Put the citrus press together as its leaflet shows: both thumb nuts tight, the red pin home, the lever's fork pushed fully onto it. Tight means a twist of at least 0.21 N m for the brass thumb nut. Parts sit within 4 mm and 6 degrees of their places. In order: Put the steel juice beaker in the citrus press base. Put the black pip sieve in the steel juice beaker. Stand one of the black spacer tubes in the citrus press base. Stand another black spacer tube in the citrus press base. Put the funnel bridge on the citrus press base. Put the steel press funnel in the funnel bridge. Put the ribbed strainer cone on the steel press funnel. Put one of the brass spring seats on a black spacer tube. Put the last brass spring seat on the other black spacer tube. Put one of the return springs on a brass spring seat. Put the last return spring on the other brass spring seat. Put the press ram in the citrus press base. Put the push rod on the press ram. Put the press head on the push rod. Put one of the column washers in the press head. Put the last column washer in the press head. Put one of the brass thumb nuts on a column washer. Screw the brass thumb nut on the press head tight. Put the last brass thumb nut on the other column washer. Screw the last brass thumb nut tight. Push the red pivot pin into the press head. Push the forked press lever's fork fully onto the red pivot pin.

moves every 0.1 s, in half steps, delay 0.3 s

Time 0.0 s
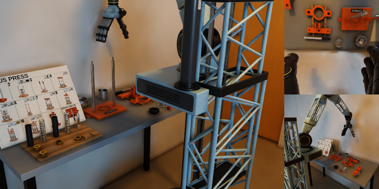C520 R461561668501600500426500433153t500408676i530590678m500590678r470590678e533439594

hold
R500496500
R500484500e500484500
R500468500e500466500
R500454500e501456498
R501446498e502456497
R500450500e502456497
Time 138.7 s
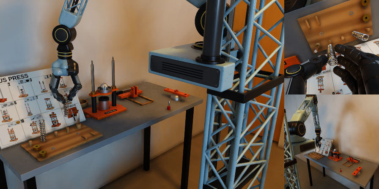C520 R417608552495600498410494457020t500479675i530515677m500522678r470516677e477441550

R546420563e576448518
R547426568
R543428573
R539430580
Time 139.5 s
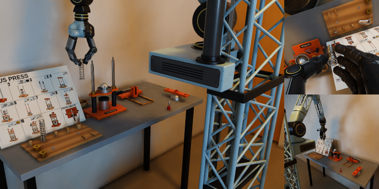C520 R433572577495600498410494457020t500479675i530515677m500522678r470516677e509417556

R517438589
R513448574
R509460556
R505478531
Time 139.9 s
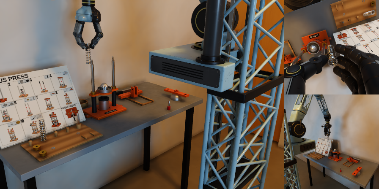C520 R437558595495600498410494458020t500479675i530515677m500522678r470516677e520413560

hold
hold
hold
R500516503
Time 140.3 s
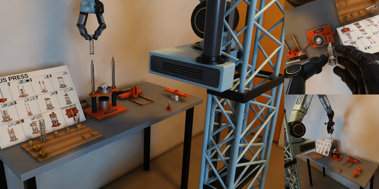C520 R439551605495600497410494458020t500479675i530515677m500522678r470516677e524412563

R502532504
R500536503
R502532501
R500528500
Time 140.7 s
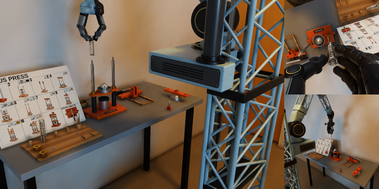C520 R439553606495600498410495458020t500479675i530515677m500522678r470516677e523412563

R500524500
R500514500
hold
R500500500
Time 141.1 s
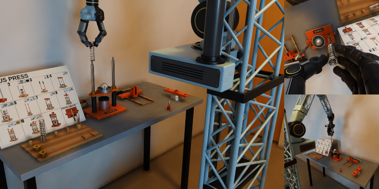C520 R439560606495600498410495458020t500479675i530515677m500522678r470516677e520415566

R500500500
hold
R501504498
R501512496
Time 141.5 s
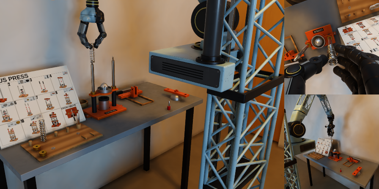C520 R439562606495600498410495458020t500479675i530515677m500522678r470516677e520415566

R500518497
R500516500
R500510500
hold
